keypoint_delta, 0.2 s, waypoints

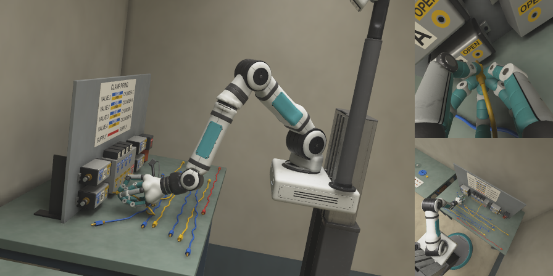R -219 510 1417, -90 40 14, 40 92 -4, 6, tips 0 -21 143, 10 -3 145, 4 5 142, -5 4 143, -10 -4 144. Base. Camera 565, 3 19 98, 99 -15 0

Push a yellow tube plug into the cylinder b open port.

R495510501493481503506513501t500523484i462512462m480473467r523472464l536513464 B500500500
